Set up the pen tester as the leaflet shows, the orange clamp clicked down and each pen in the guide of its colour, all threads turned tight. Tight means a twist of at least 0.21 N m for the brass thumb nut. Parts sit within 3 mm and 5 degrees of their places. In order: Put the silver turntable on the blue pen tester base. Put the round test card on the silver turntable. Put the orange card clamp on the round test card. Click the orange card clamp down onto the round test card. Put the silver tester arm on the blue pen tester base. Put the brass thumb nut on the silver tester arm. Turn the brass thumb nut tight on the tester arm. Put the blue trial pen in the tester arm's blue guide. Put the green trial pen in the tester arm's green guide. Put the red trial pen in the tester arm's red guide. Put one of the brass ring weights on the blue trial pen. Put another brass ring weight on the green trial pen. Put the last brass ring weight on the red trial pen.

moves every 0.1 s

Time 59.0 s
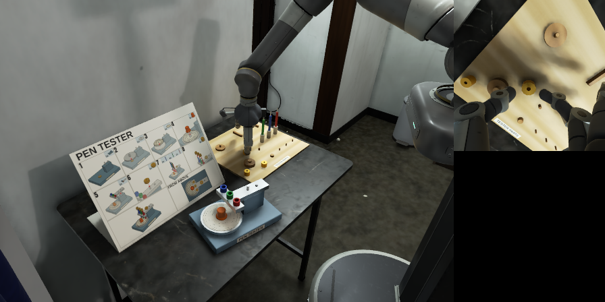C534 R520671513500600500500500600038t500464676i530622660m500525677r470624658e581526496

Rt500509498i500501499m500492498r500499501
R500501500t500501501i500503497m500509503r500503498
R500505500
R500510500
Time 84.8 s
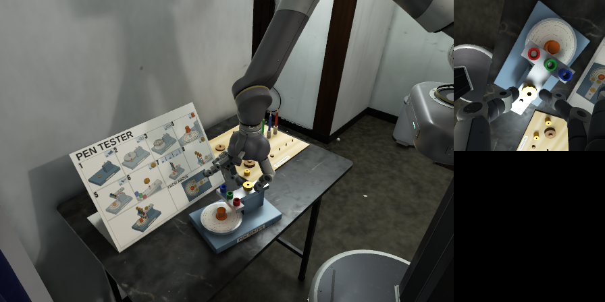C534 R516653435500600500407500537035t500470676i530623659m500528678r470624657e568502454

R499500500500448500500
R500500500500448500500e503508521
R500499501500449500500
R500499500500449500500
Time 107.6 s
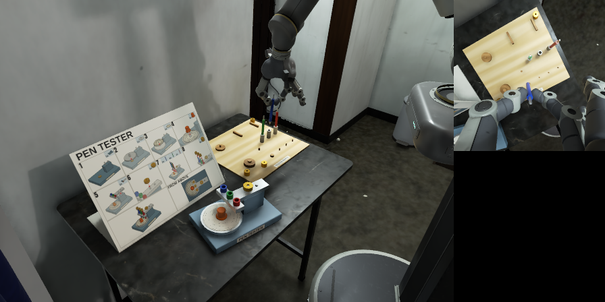C534 R542626514495598518596500528004t500485675i530600675m500513678r470602673e590482458

R493496457500483499500
R491497458500483499500
R489497459500483499500r500497501
R488497460499483500500
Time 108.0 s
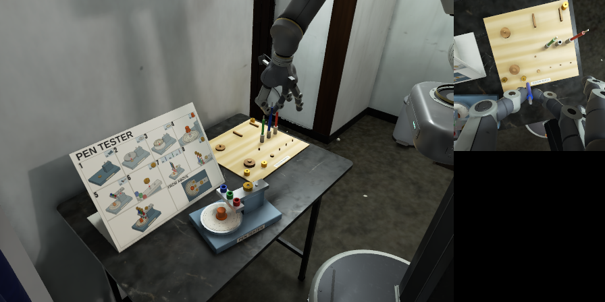C534 R538625495491598517585499552004t500485675i530600675m500513678r470597675e593478449

R487498461499483500500
R485498462500483499500
R483498462500482499500
R480498462500482500500
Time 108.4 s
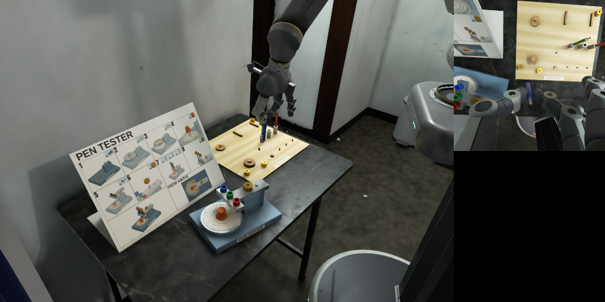C534 R531624477488598514568498574004t500485675i530600675m500513678r470595676e593476444

R478499463499483500500e497501495
R476499463499483500500e494503497
R474500463500483500500e492504495
R470500462500483500500e489507494
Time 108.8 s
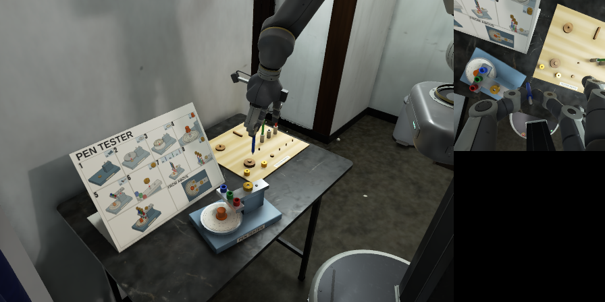C534 R520623461485598510546498589004t500485675i530600675m500513678r470595676e590477441

R469500461500483500500e486509494
R468501461500484500500
R468502461500486500500
R470504465500488500500
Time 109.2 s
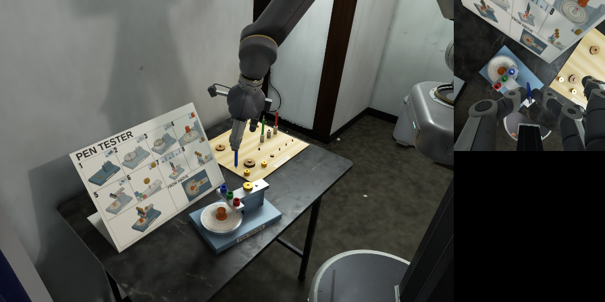C534 R506624443483598507523497597004t500485675i530600675m500513678r470595676e583482437

R475507470499491500500
R484513481499494500500
R493516492
R498511498500499501500
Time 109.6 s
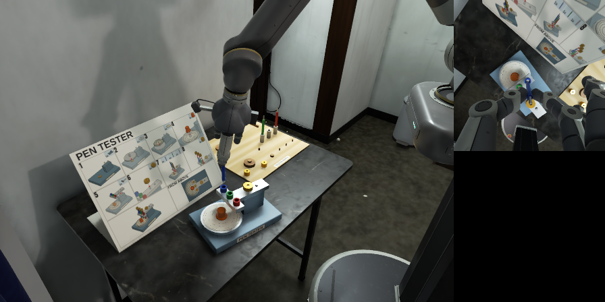C534 R498629434483598505513497599004t500485675i530600675m500513678r470595676e576488434

hold
hold
hold
R500500500
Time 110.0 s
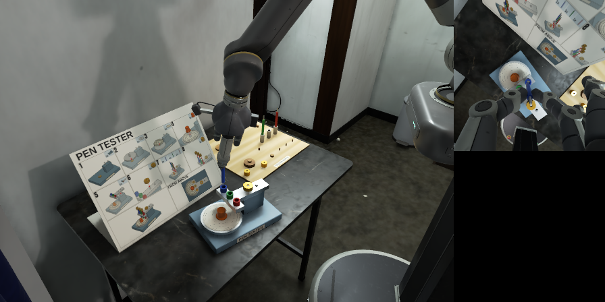C534 R498630434483598505512497599004t500485675i530600675m500513678r470595676e575488434

R500503500501500500500
R500508500502500500500
R500513500
R500517500501500500500
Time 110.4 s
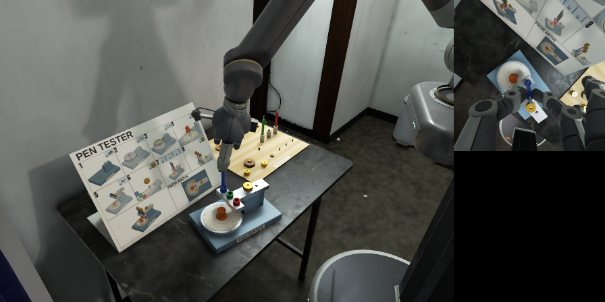C534 R498634434483598507512495599004t500485675i530600675m500513678r470595676e573490432

R500518500
R501519500
R500519500
R500518500
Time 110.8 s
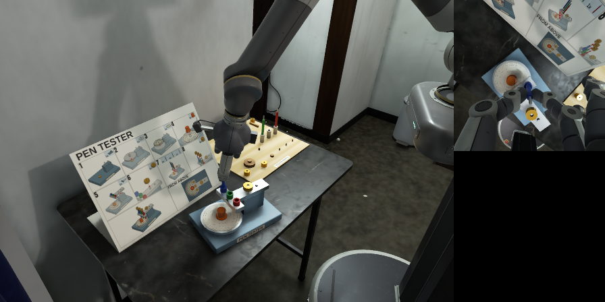C534 R498643434483598507512495599004t500485675i530600675m500513678r470595676e569495431

R500518500500500500500
R501519500
R500514500
R500506500
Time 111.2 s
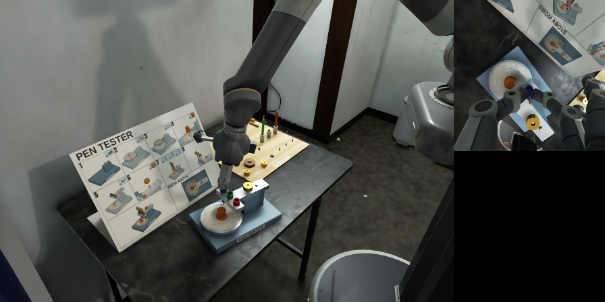C534 R498650434483598507512495599004t500485675i530600675m500513678r470595676e565500430

hold
hold
hold
Rt500505498m500491497r500499500
R501499500t500499500m500499500r500501500
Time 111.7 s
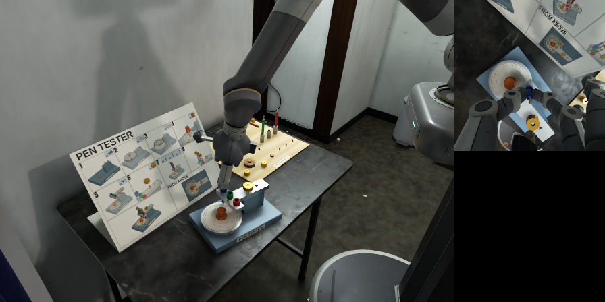C534 R498650434483598507512495599005t500485676i530600675m500513678r470595676e565500430

Rt500498500m500501500r500501500
Rt500497500m500503500
Rt500497500m500504500r500499500
Rt500492500i500507496m500508500r500507496
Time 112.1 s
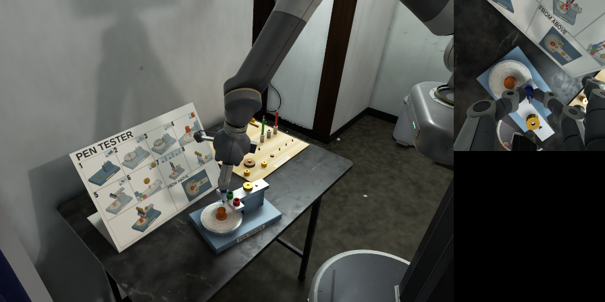C534 R498650434483598507512495599011t500482676i530600675m500516678r470596676e565500430

Rt500493500i500514491r500517490
Rt500495500i500519487
Ri500517488r500516489
R500495500i500512491r500513490e502497505
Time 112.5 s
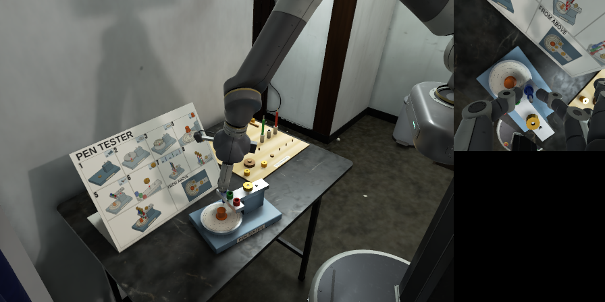C534 R498650434483598507512495599023t500476676i530617663m500522678r470613666e565500430

R500483500i500507494r500511492
R501472504500501501500
R505466512500502502500r500504497
R510467524500504503500i500504497
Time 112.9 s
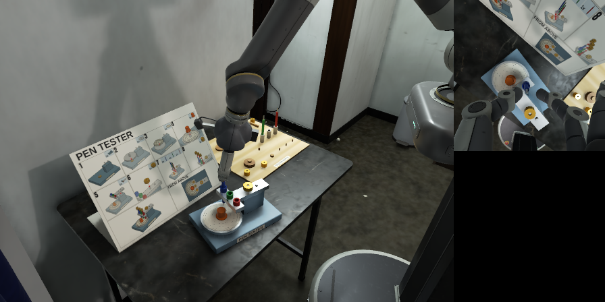C534 R499639436481598508514495599024t500476676i530621660m500522678r470624658e571492433

R515478537500506504500
R518490544501508506500i500503497
R520496547501509507500
R520498547501510508500
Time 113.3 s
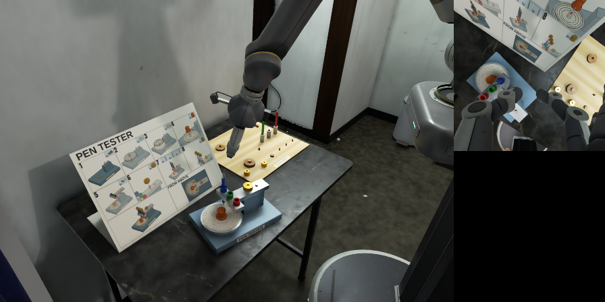C534 R506632455474596511526496597024t500476676i530625657m500523678r470624657e580484438

R520500547502511509500
R520501547503511509500
R519500546504512509500
R520500547504513509500
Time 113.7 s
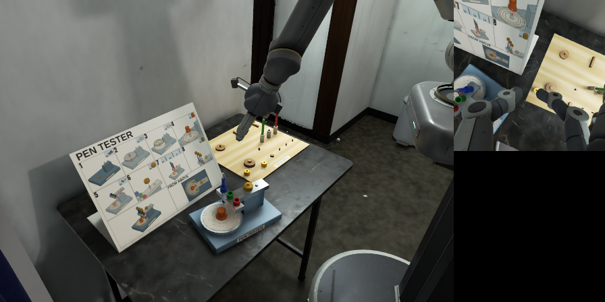C534 R515632476463591520543497590024t500476676i530625657m500523678r470624657e583483440

R520501547504512509500
R520501548505512509500e492507498
R519500547505512508500e490509497
R519500545505512507500e489510502
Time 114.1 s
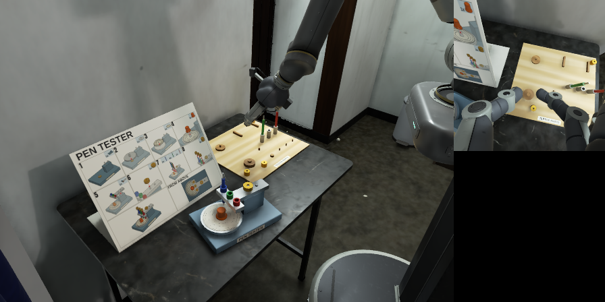C534 R524632497456584533559499581024t500476676i530625657m500523678r470624657e580485441

R519501546506512507500e489511507
R519502547506512507500e489513511
R519504546506511506500e488515514
R519507546505509505500e487518518
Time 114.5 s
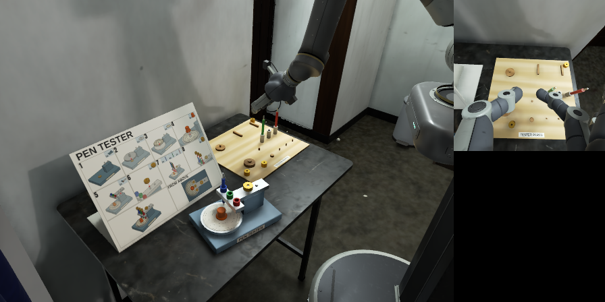C534 R533633518455576547572500569024t500476676i530625657m500523678r470624657e576490447

R518513544505508504500
R515522537504507503500
R508533520503504502500
R502539506501502501500
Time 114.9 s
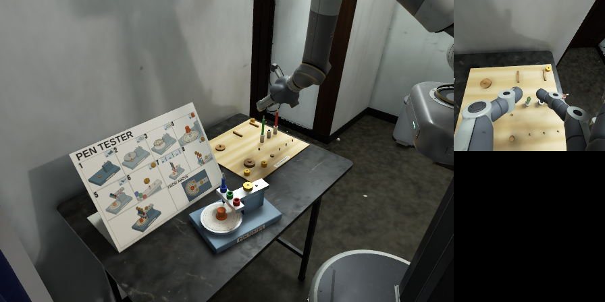C534 R539642534457571555579500562024t500476676i530625657m500523678r470625657e569502457

R500534500
R500523499e486524502
R500511499e492512499
hold
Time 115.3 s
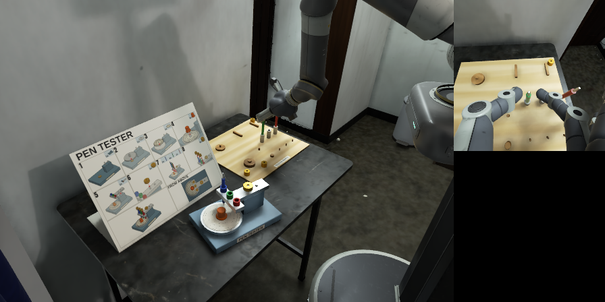C534 R539653534457571556579500561024t500476676i530625657m500523678r470625657e563512459

hold
R501505500
R500510500
R500511500
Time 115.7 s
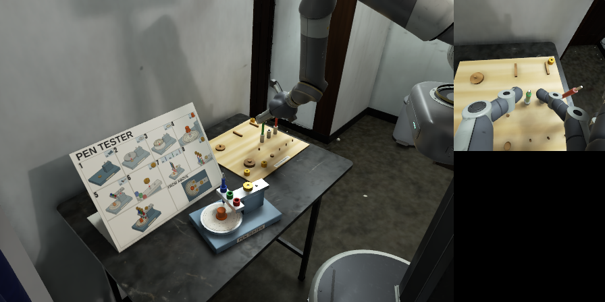C534 R539655534457571556579500561024t500476676i530625657m500523678r470625657e562514460

R500509500t500504500m500495500
R500506500t500505500m500494500
R500503500501500501500t500505500m500494500
R500501500t500505500m500494499
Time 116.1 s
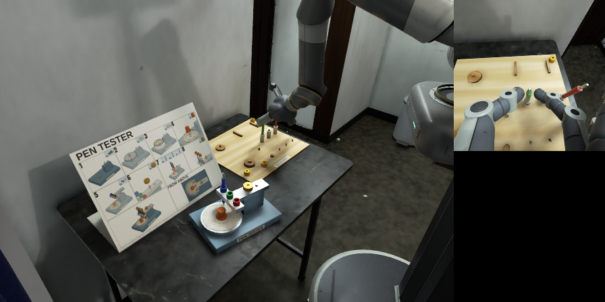C534 R539658534457570556579500561015t500479676i530625657m500518679r470625657e561517461

R500501500500500500500t500505500m500494500
Rt500505500m500494500
Rt500505500m500495500
Rt500502499m500496498
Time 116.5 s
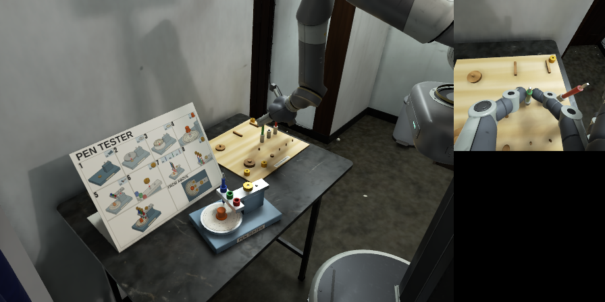C534 R539658534456570556579500561007t500483676i530625657m500513679r470625657e561518461

Rt500506497i500495505m500489495r500497503
Rt500510495i500493506m500483491r500493506
R500498500t500511495i500493506m500483492r500491508
R500494500t500511496i500492506m500482492r500492506
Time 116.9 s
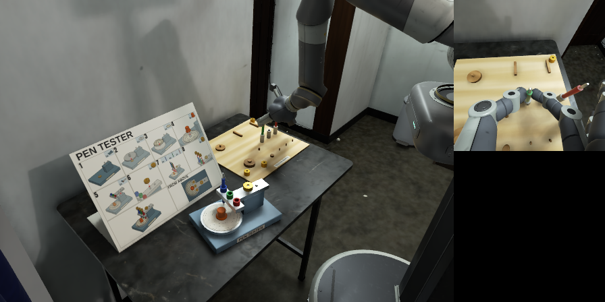C534 R539658534457570556579500561004t500484675i530619662m500512678r470619662e561517461

R500486500i500492506r500492506
R500476499i500492506r500493505
R500463497500498500500i500492505r500497502e516466489
R498454493500496500500i500492505e522459485
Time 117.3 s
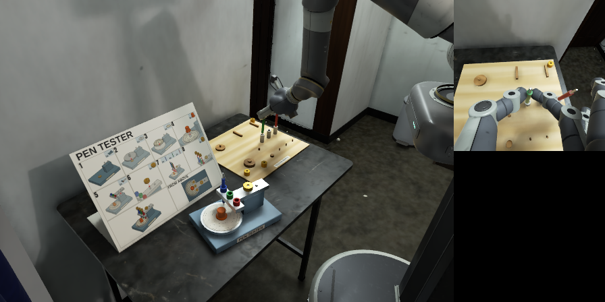C534 R539648534456570556578500562004t500485675i530610669m500512678r470607671e565508458

R495455482500495500500i500493504
R491461471500493500500i500492504
R487471461500492500500
R486480456500491500500i500494503e513479472
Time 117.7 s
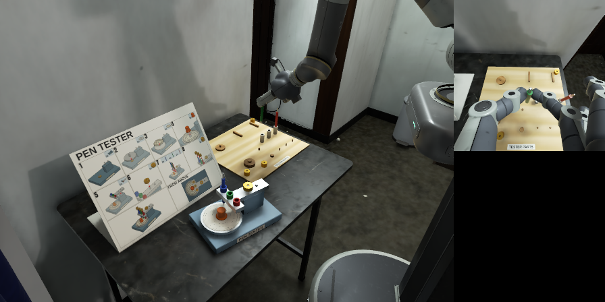C534 R535630522450570551572500570004t500485675i530601674m500512678r470605672e576491448

R485487453500490500500i500494503
R484492451501489500500
R485495452501489500500
R485496451500489500500e505493478
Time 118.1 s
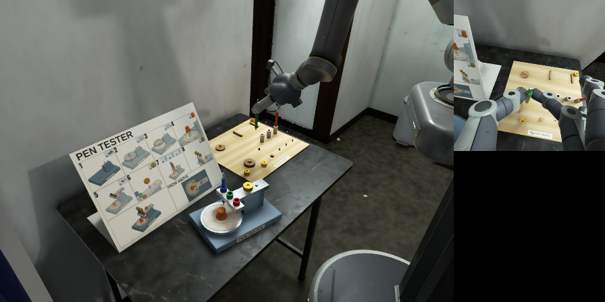C534 R528626500443570543559499580004t500485675i530595676m500512678r470605672e579485437

R484496451500488500500e505494478
R484497451500488500500
R484498451500488500500
R485498451500488500500
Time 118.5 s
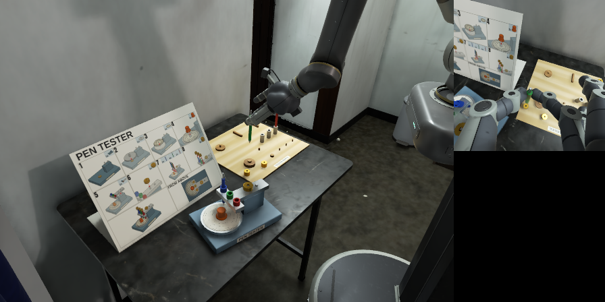C534 R521625477436570533544498590004t500485675i530595676m500512678r470605672e581483428

R485498452500489500500e504497480
R484498451500489500500e503499479
R484499451500489500500e504499481
R485500451500490500500
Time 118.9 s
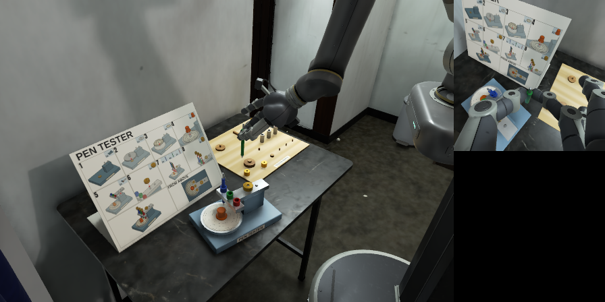C534 R513624455432570522528498596004t500485675i530595676m500512678r470605672e583482418

R485501452500491500500
R484501451500491500500
R485504455500493500500
R488508462500495500500e496508478
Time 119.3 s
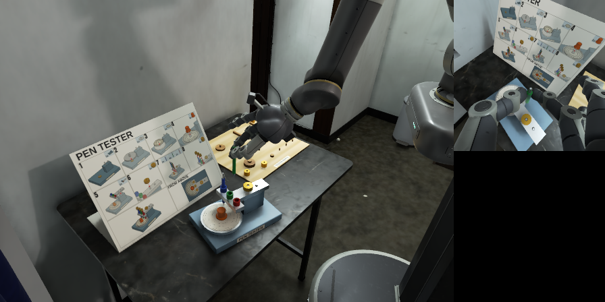C534 R507625434430570513516497599004t500485675i530595676m500512678r470605672e584483410

R492513476500496500500
R496516489
R499511497
hold
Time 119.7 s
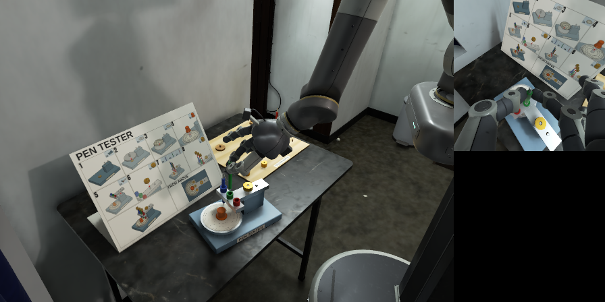C534 R504631427429570511512497599004t500485675i530595676m500512678r470605672e579488405

hold
hold
hold
hold
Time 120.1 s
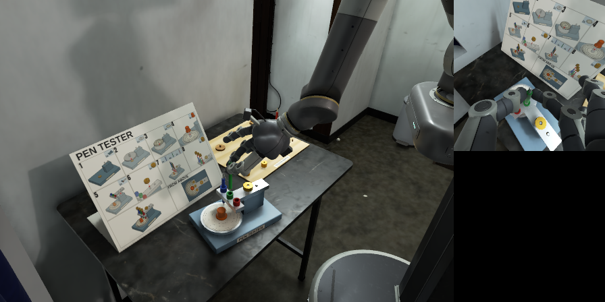C534 R504630427429570511512497599004t500485675i530595676m500512678r470605672e579488405

R499506500500500501500
R498512500501500502500
R499517500501500502500
R500518499
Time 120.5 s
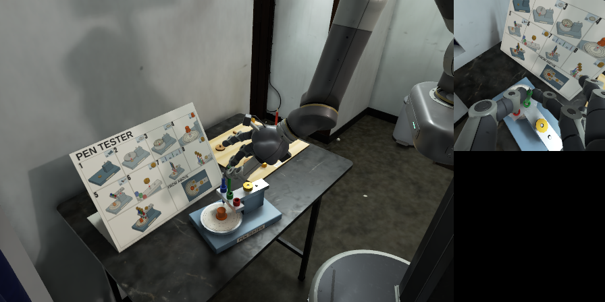C534 R504635427428568511512496599004t500485675i530595676m500512678r470605672e575493403

R500518500
R500519501e487518493
R500520501e487518493
R500519500e487518496
